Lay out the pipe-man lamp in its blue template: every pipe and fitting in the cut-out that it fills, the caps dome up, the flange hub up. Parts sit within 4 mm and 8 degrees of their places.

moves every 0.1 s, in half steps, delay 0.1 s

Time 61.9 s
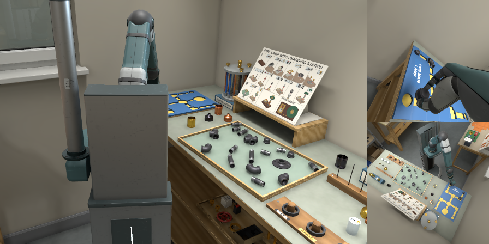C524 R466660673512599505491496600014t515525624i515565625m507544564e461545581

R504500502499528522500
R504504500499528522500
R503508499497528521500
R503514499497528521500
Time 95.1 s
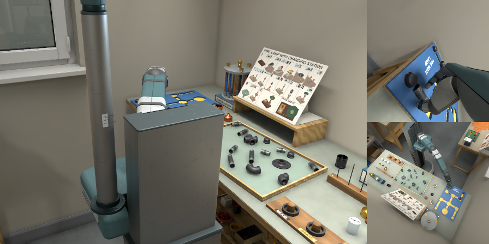C524 R475674678535592519451500587020t515523624i515570626m506544572e476595561

R512444495500500500500
R533434489502502499500
R561448479500506497500
R587474472502508496500
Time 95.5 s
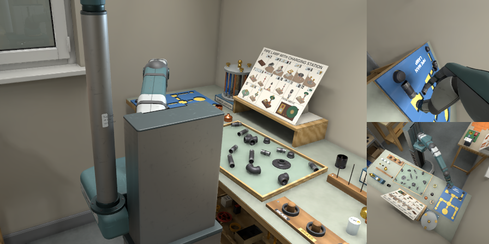C524 R480662677536591520452500588019t515523624i516570626m506544574e478587559

R601494467503510495500
R606500466503510495500
R607500465503510495500
R607500465503510495500
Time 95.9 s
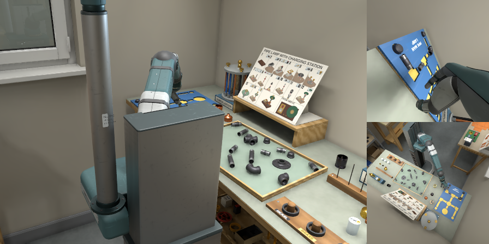C524 R501660670540590519458499591019t515523624i516571626m506544574e485577555

R609500466502510493500
R610500465502512493500
R610500465502512493500
R610500465502512493500
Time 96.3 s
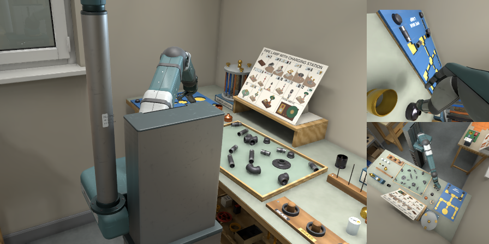C524 R523660663546587517466499594019t515523624i516571626m506544574e494572552

R607502465502512493500
R607500465502512493500
R607500465502512493500
R604500467500510494500
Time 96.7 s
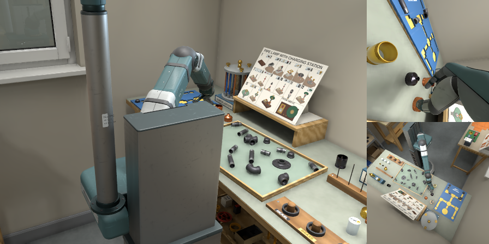C524 R546660656551585515474499597019t515523624i516571626m506544574e503571549

R596500470500510494500
R587500472500508494500
R575500474500508494500
R565500477500506494500
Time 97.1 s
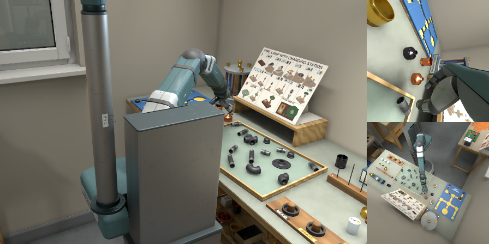C524 R565660650555583511481500598019t515523624i516571626m506544574e511572546

R545500485500504497500
R520500493
hold
hold
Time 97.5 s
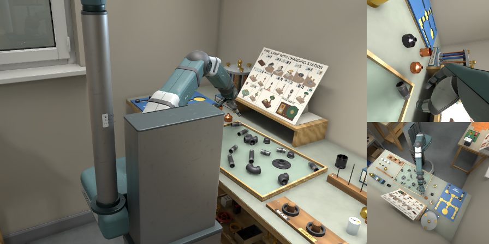C524 R573660647557582509483500599019t515523624i516571626m506544574e514574545

R502520499
R500540497
R499550498500500500500
R500544500
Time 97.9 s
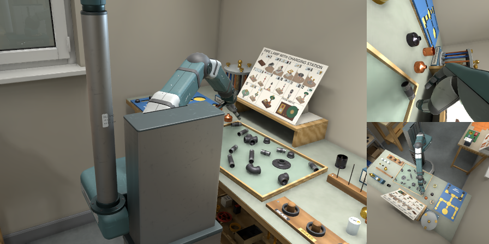C524 R573666647557582509483500599019t515523624i516571626m506544574e515576546

R500536500
R500526500
R499516496
R499504493
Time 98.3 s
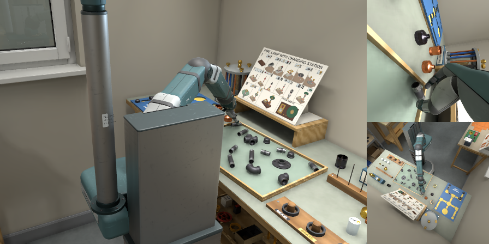C524 R573673647557582509483500599019t515523624i516571626m506544574e516581548

R501498492
R502498490
R502500490500502500500
R502502490
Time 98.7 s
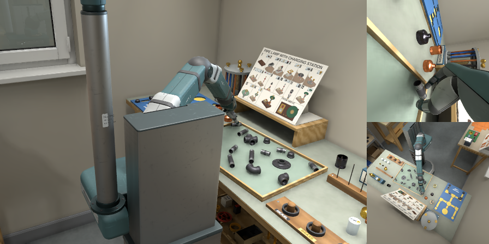C524 R573673645557581509484500599019t515523624i516571626m506544574e516580547

R500502494
R500504497
R500510500
R500514500
